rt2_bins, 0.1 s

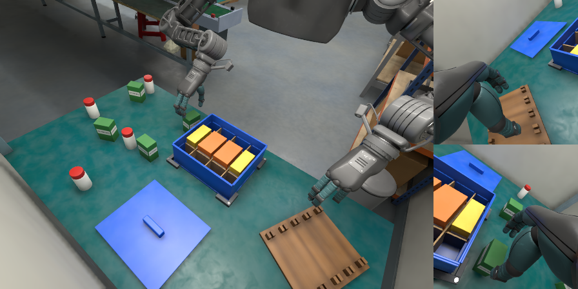R 391 -184 110, 0 0 -100, 97 -26 0, 70, tips 15 4 125, 24 90 125, 6 89 125, -10 40 66. L 535 296 178, 0 0 -100, -90 44 0, 70, tips 15 -4 124, 24 -89 126, 7 -89 126, -10 -40 66. Base. Camera 922 167 630, -61 -27 -74, -48 87 8

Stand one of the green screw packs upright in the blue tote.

0 128 128 122 128 128 128 74 128 130 128 128 125 128 128 126 128 128 128 128 128 128 128 128 128 128 70 128 128 128 128 128 128 128 128 128 128 128 128 128 128 128
